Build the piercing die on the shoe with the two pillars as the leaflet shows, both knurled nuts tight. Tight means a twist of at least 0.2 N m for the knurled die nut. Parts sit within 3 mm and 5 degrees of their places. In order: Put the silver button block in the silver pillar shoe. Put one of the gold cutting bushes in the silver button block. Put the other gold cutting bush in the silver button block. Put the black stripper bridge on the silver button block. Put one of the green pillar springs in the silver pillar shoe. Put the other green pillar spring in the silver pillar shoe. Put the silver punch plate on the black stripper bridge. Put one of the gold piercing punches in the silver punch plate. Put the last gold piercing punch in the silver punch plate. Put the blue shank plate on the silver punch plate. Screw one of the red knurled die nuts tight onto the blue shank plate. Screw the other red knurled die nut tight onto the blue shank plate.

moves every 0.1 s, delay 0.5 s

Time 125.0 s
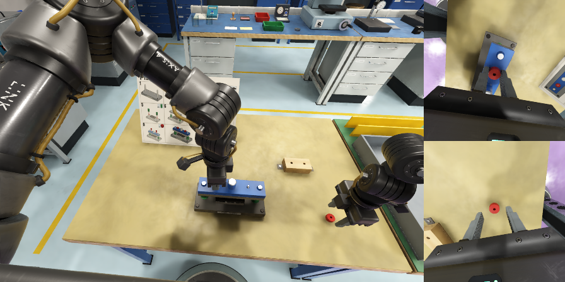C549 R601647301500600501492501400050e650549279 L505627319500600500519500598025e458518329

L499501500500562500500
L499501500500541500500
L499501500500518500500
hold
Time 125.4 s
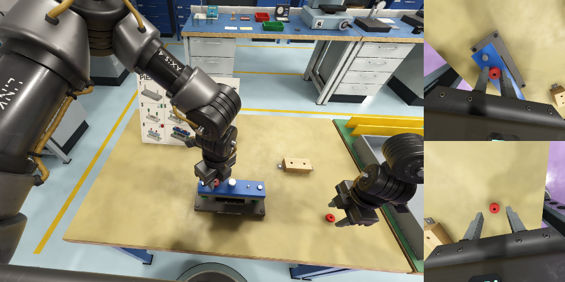C549 R601647301500600501492501400050e650549279 L505628319500600500588500548025e460515327

hold
L499500500500500500510
hold
L500500501
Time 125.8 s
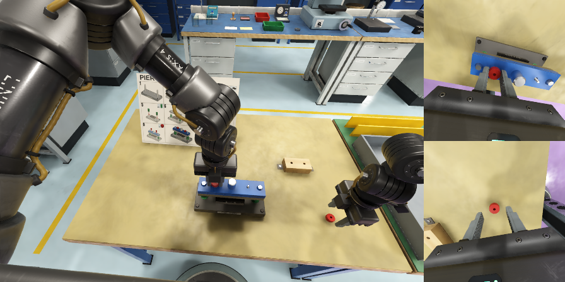C549 R601647301500600501492501400050e650549279 L505628319500600500600500490025e462513325

L500500500500499500500
L500500500500495500500
L500500500500475500500
L500500500500452500500
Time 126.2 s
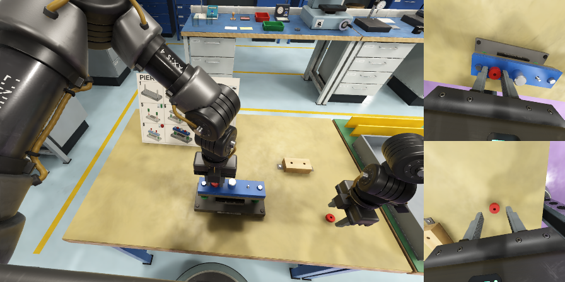C549 R601647301500600501492501400050e650549279 L505628318500600500599500490035e462513325

L500500500500439500500e496507504
L500500500500435500500
L500500500500434500500
L500500500500433500500
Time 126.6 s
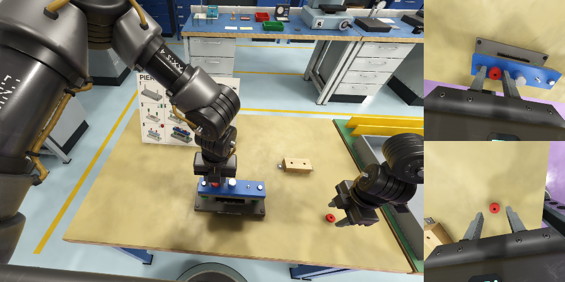C549 R601647301500600501492501400050e650549279 L505628319500600500600500502035e462513326

L500500500500434500500e496507504
L500500500500435500500
L500500500501435500500
L500500500500434501500
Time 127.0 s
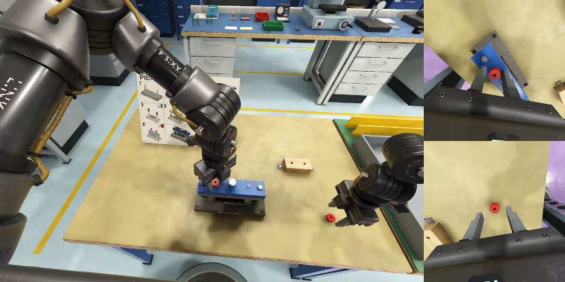C549 R601647301500600501492501400050e650549279 L505628319500600500564500577035e460517328

L500500500500434500500e496509504
L499500500500434500500
L499500500501434500500
L499500499500435500500e497508503
